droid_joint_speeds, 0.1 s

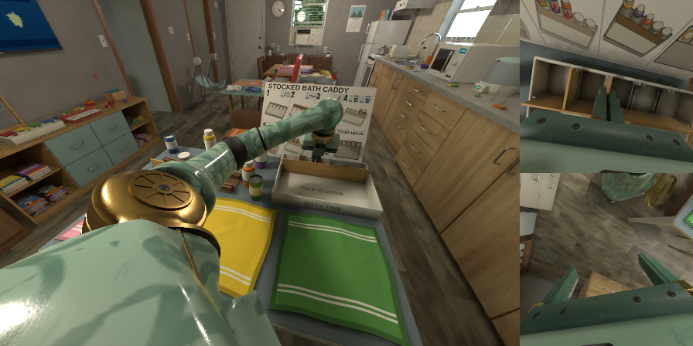R joints 141 62 -101 117 -109 129 -170, 400 -286 238, 0 0 -100, 0 100 0, 110. L joints 67 54 -39 83 93 -123 -77, 586 480 54, 22 24 -95, 74 -67 1, 3. Torso joints 256. Base. Head 62 38. Camera 142 76 434, 37 70 -61, 88 -47 0

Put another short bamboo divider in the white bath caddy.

[-0.01, -0.01, 0.00, -0.01, 0.00, 0.00, 0.00, 0.00, 0.00, -0.03, 0.00, -0.04, -0.04, 0.03, -0.03, 1.00, 0.000, 0.000, 0.000, 0.00, 0.00, 0.00]
